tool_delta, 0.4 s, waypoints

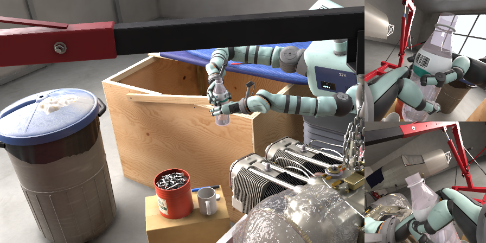R 63 804 1602, 53 34 -78, -83 0 -56, 41, tips 14 13 104, 17 71 107, 3 63 105. L 44 860 1634, -41 44 80, 89 0 46, 53, tips 13 -6 106, 17 -76 107, 3 -69 107. Camera 1873, -6 48 87, 99 13 0

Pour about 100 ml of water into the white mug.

R500500500500499500485t500522496i500495500m500486496 L500500500500500500508t500506500i500496499m500494499
